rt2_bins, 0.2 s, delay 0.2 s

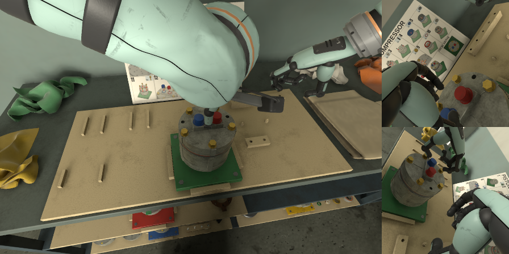R 478 -213 224, 0 0 -100, 34 94 0, 25, tips 13 13 90, 13 65 91, 5 37 62. L 454 -46 196, 0 1 -100, -99 11 0, 24, tips 13 -14 91, 13 -65 92, 5 -36 62. Base. Head -1 37. Camera 206 -5 460, 63 -1 -78, -2 -100 0

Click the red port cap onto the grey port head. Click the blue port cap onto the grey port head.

0 128 128 128 128 128 128 175 128 128 128 128 128 128 128 128 128 123 163 132 127 129 82 176 128 128 128 128 128 128 128 128 128 128 128 128 128 128
